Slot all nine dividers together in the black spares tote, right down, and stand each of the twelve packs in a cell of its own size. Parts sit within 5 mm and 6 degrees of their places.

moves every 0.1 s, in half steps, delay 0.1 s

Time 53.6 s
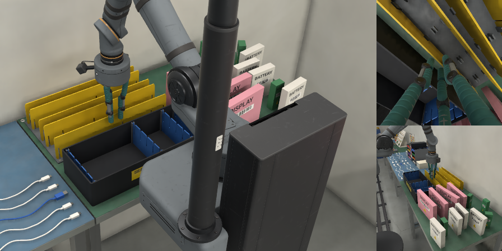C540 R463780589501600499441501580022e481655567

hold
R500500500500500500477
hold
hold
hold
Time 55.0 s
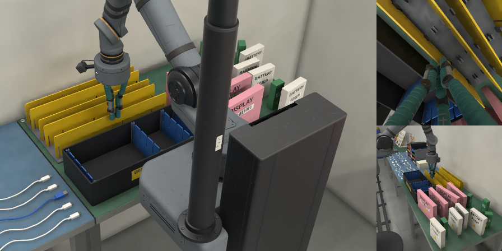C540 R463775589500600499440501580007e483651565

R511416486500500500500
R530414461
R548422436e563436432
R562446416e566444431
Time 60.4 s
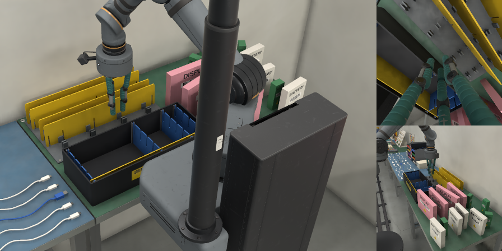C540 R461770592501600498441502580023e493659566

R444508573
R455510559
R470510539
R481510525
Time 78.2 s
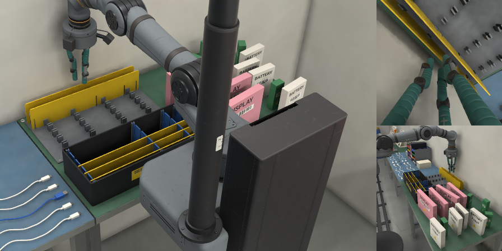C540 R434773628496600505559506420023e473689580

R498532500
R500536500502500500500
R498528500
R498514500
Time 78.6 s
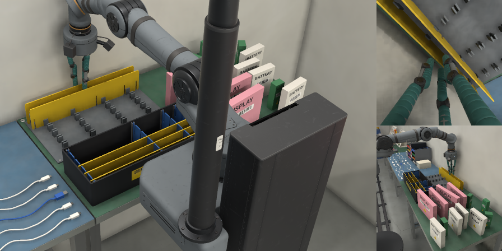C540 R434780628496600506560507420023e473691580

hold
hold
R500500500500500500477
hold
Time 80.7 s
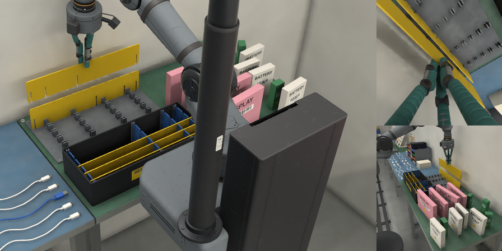C540 R442751618495600508559509420007e486660570

R542484447494548501500
R533494455491564502500
R528496460491570502500
R525498466494572501500
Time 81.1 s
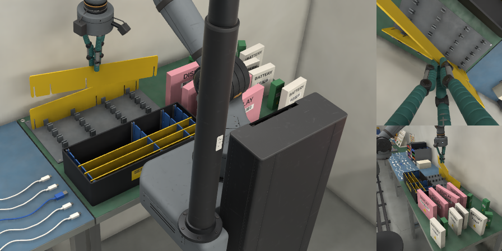C540 R450748607495600506525507403007e494651564

R525500466494574501500
R524500468496574501500
R522500471495574503500
R522500471495572503500
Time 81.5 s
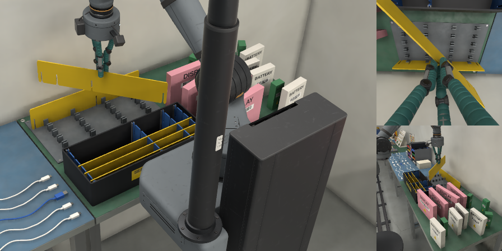C540 R455748600497600505470504405007e497647561

R522502471494572501500
R520502471496572501500
R519502473496574501500
R521502473496574499500
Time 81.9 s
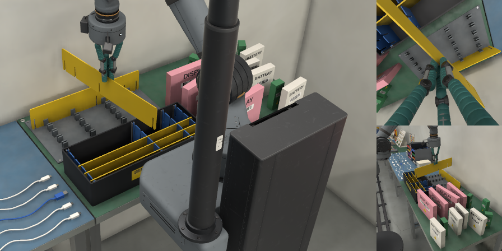C540 R460748593497600503425500434007e500643557

R521502473496572499500
R521504473496572499500e516492489
R520504471496574499500
R523504472496574501500
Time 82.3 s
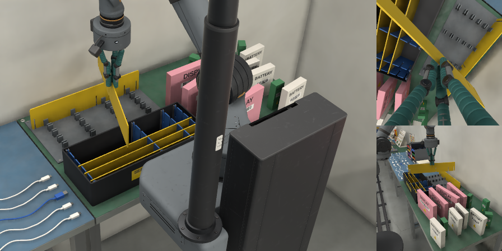C540 R464749588499600502401500483007e502641555

R522506471498572502500
R522508471498572500500
R522512469498574498500
R522518467498574498500
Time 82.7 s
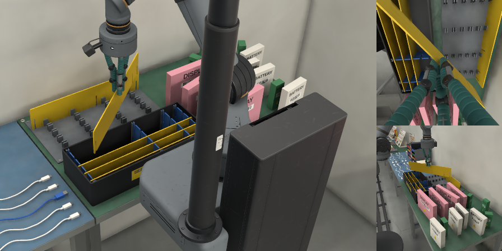C540 R469751582500600501407499537007e505639552

R522522469498570500500
R516526479498558500500
R510526488498544500500
R505516495498524500500
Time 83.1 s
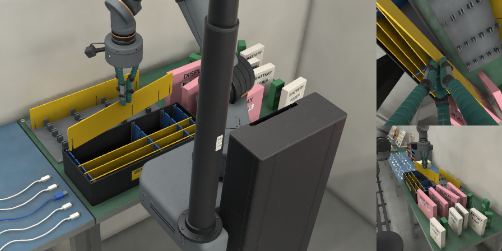C540 R473756576500600500435500576007e504639552

R502504498500508500500
hold
R500500500
hold
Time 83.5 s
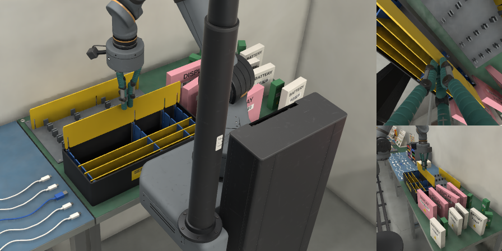C540 R473757575500600500440501580007e504639552

R500504502
R500510500
R500518500
R500524500
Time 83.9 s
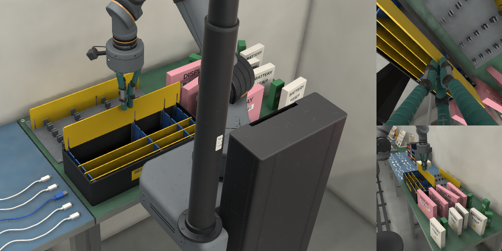C540 R473759575501600500440501580007e503640553

R500534500
R500544500
R500554500
R500556500
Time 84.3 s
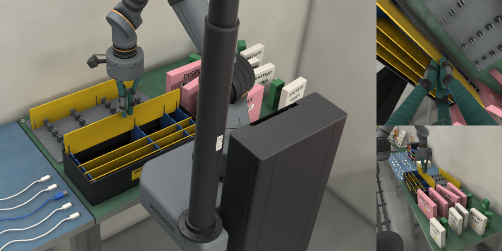C540 R473767576501600499440501580007e498645556

R500544500
R500528500
R502514500
hold
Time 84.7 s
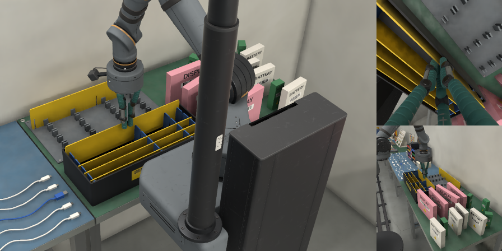C540 R473776576501600500440501580007e494649559

hold
hold
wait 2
R498500500500502500510
hold
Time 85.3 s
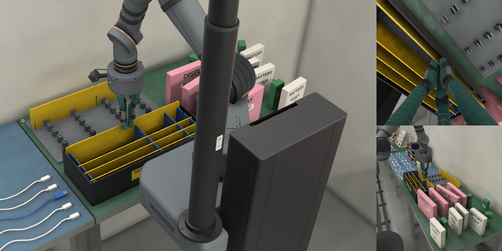C540 R474776576501600500440501580007e494649559

hold
hold
hold
hold
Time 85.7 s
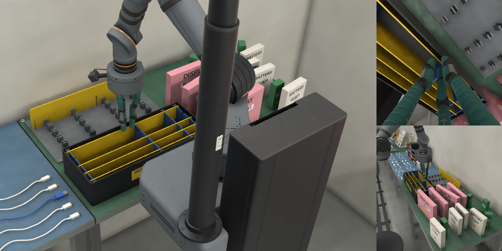C540 R473776576501600500441501581017e494649559

hold
R492484513
R478470533500500500506
R454472561
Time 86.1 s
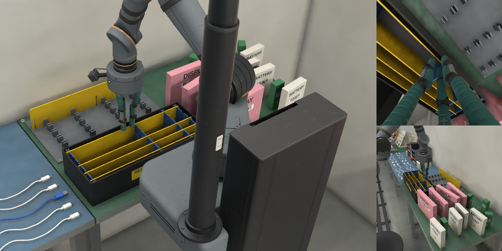C540 R472773578500600500441500581017e495648559

R435482586502500500500
R425492598
R425498600
R425500600
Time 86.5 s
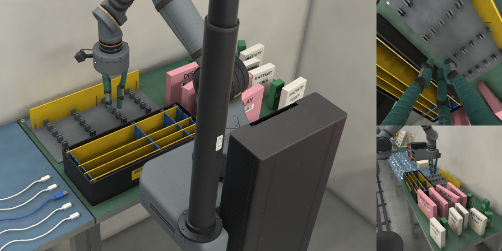C540 R458770596500600500441501581023e487657568

R427502598
R435508588504498503500
R446512571
R465512548
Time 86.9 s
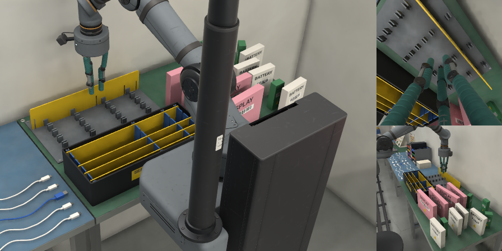C540 R444771615500600499440501580023e478673576

R478512531
R489510516
R495504505
hold
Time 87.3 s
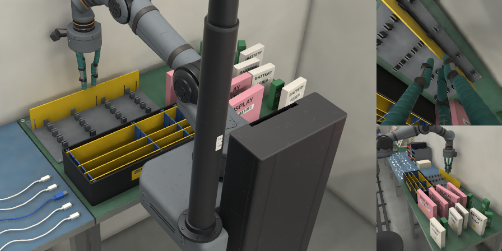C540 R440773621500600500440500580023e475679578

hold
R500520502502502500500
R498540502
R498544500
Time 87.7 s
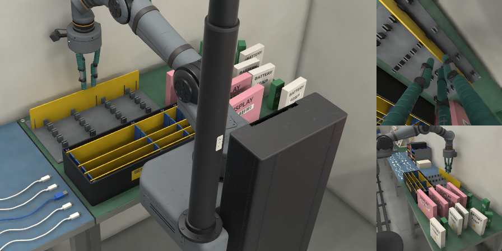C540 R440776621500600501441499581023e475681578

R500534500
R502520500
hold
hold
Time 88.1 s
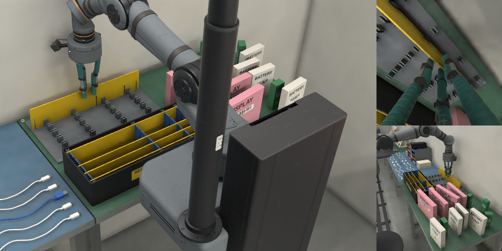C540 R440782621500600501441499581023e474684579

R498500500500500500476
hold
R500500500
hold
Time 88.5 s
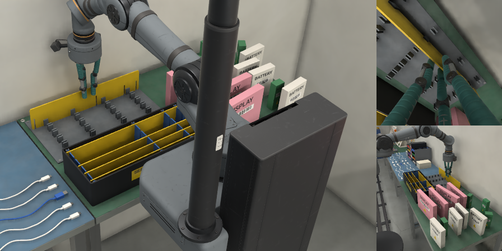C540 R439782621500600501441499581014e474684579

hold
hold
hold
hold
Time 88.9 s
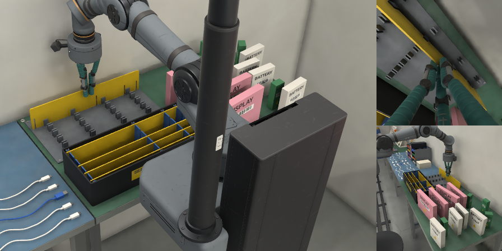C540 R440782621500600501441499581007e474684579

R500480500
R500456498
R505430493
R513416482e523438484
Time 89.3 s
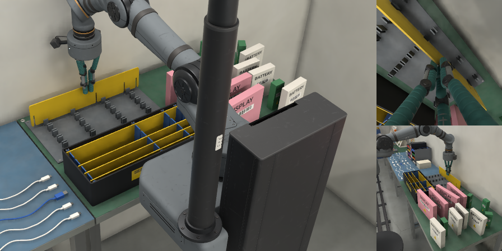C540 R439778621499600502441498581007e475681578

R532414459
R553424433
R565446410
R573470400496500497500
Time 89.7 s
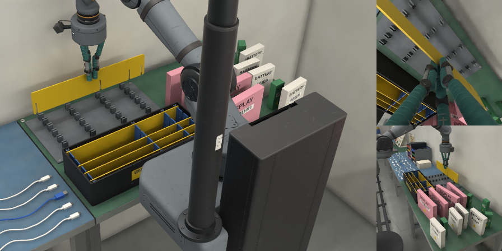C540 R448759611499600503441497581007e487656568

R576488398494500497500
R576496398
R576502398494500497500
R573504400
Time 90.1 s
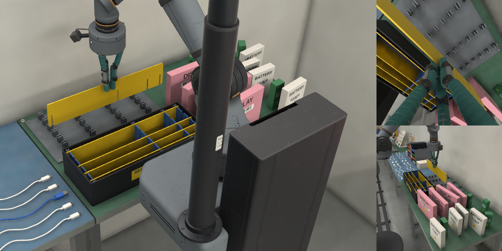C540 R463756589499600502441498580007e499642556

R565506412
R554510429
R536514450496500497500
R522514469
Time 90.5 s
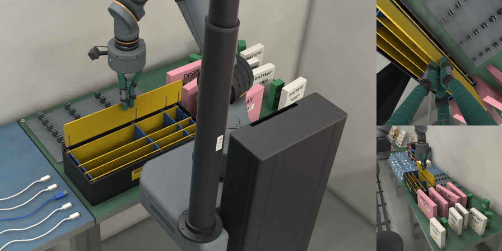C540 R476757571500600501441499581007e506637549

R508508487
R503502496
hold
hold
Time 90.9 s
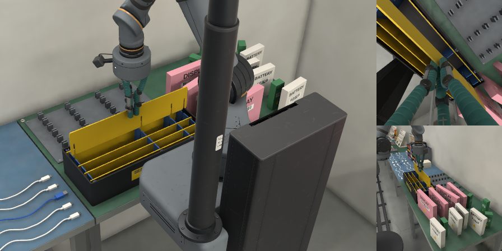C540 R478759569501600500441501580007e506637549

R500506500
R498510500
R498516500
R500522500
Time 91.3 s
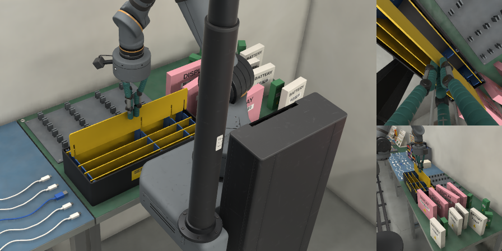C540 R478761569501600500441501580007e504638550

R500530500
R500538502e485524516
R500550500
R500558500502500502500
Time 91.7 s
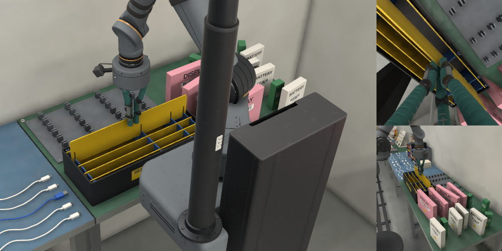C540 R478769569501600500440501580007e500643553

R500558500
R500552500
R500538500
R500526500
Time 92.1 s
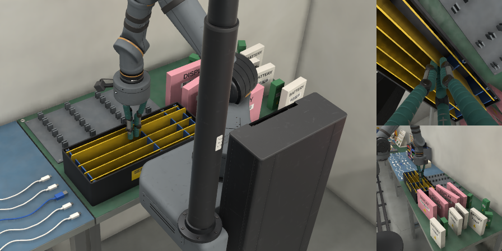C540 R478781569500600500441500581007e493651558

R500512500
hold
hold
R500500500500500500510
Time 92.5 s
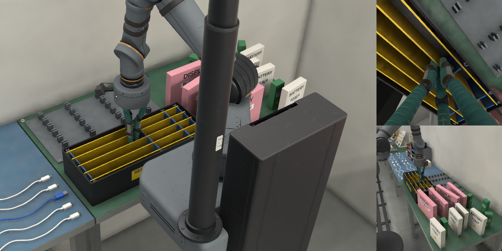C540 R478782569500600500441500580007e493652558

hold
hold
hold
hold
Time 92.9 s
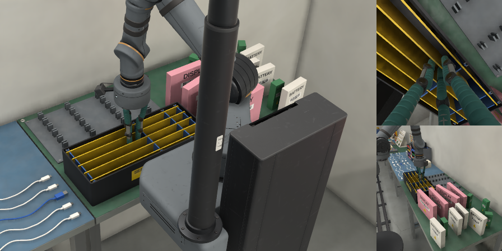C540 R478782569500600500441500580017e493652558

hold
R500482500
R500460500
R500440500
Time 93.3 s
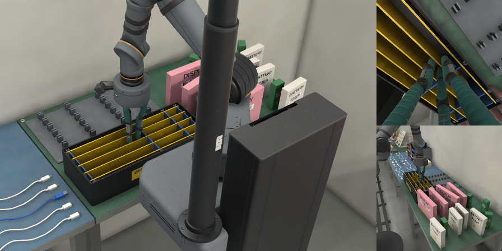C540 R478778569500600501441500580017e495649557

R502432498500500500534
R502432500
R500436500498500498500
R500452500
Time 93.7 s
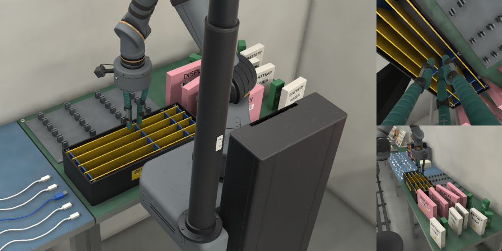C540 R478763569500600501441499580030e504639551

R500470500
R500486500
hold
hold
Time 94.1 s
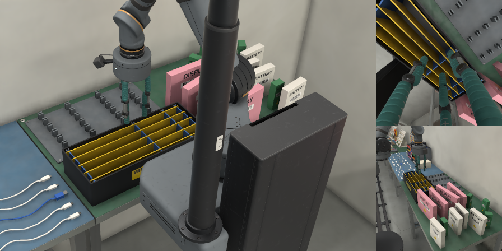C540 R478759569501600500440500580051e506637549

B500500499
B500495492
B500486478
B501476463
B501468449
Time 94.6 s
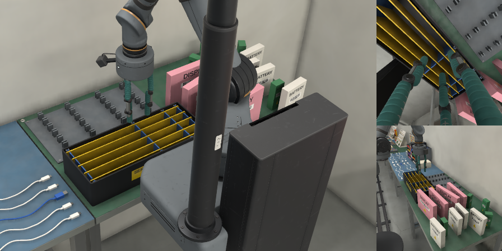C540 R485759573501600500444500583051e514637554

R503500505 B502461438
B505457432
B507455429
B509457430
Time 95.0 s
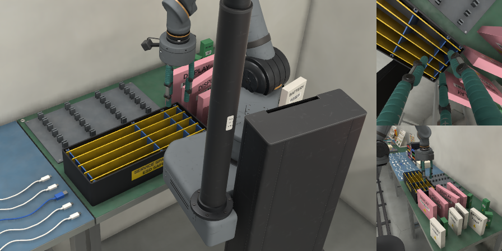C540 R518759594501600500461500592051e544637570

B510460435
B510466444
B510474455
B508483469
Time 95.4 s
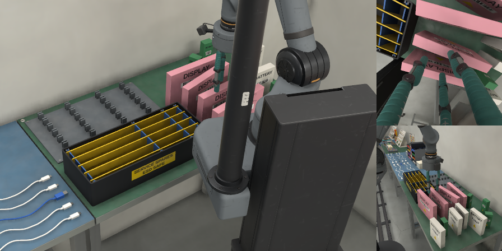C540 R552759610500600500478500598051e571637582

B504492485
hold
hold
hold
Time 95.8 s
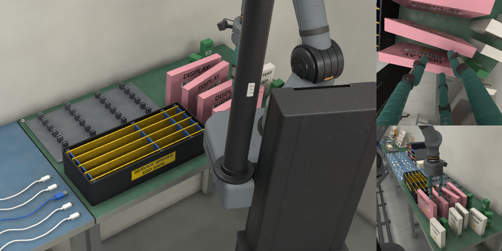C540 R559759613500600500482500598051e575637583

hold
hold
hold
hold
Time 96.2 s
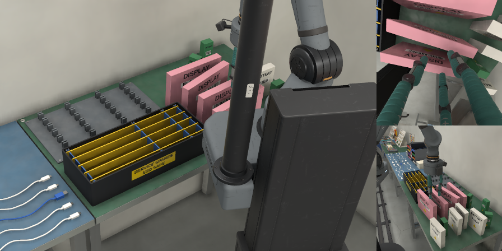C540 R559759613501600500482500598051e575637583

hold
R487488504500482500500
R472480509500460500500
R457494512500444500500
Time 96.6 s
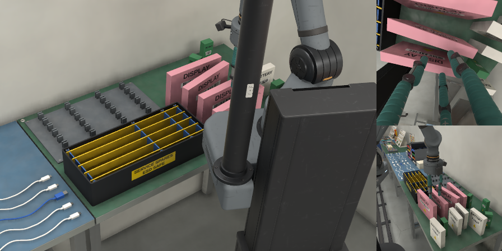C540 R557758614500600500473500596051e574637582

R453514512500438500500
R468522508500450500500
R487522506500470500500
R498514502500488500500
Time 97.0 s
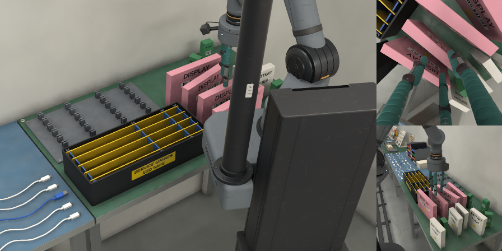C540 R549760616501600500438501579051e568640586

hold
hold
R498518498500500502500
R498536498
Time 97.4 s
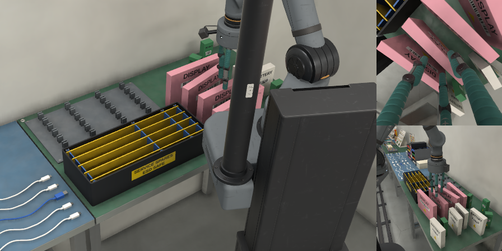C540 R549762616501600500436501577051e567641587

R498538500
R500530500
R500516500
R500504500
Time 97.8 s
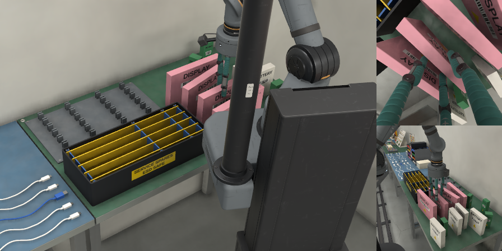C540 R549769616500600499436501577051e565645591

R500500500
R500500500500500500477
hold
R500500500
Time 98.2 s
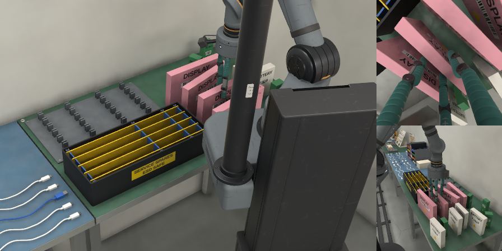C540 R549769616500600499436501577047e565645591

hold
hold
hold
hold
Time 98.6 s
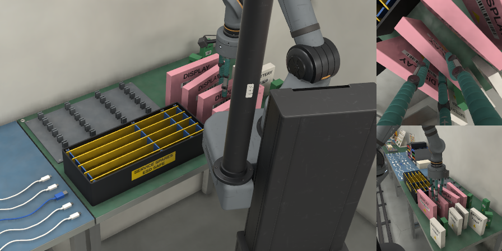C540 R549769616500600499436501577039e565645591

hold
R500478500
R498452498
R495422495
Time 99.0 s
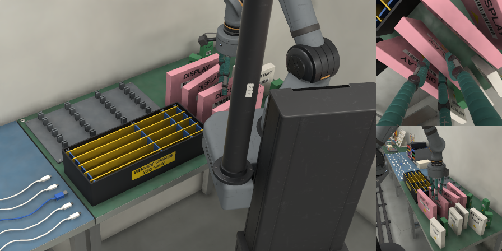C540 R549765616500600499436501577038e567642588

R490400490
R475394481500502500500
R457402470
R434430451
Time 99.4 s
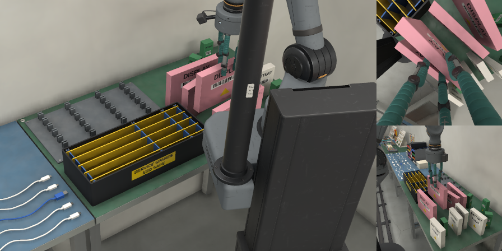C540 R544743612500600500437500577038e571633575

R416460438498502500500
R407484432
R405496430500502500500
R406500428
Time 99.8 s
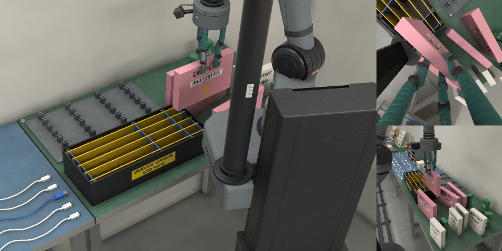C540 R525738598501600500438500578038e563631568

R408498428500502502500
R405498430
R405500430
R407500430498502500500
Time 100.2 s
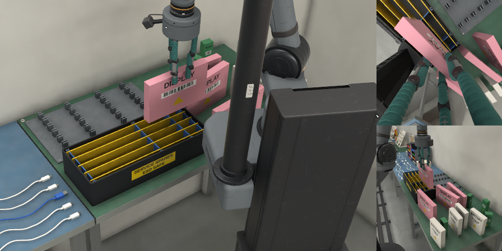C540 R504738583501600500439500579038e550632564

R407498430e436516482
R407500430500502502500
R408504428
R409508430
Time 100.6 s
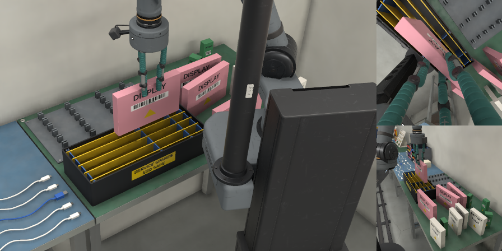C540 R484738568501600500440501580038e534635559

R412512435500500502500
R427518446
R442522459
R464522475
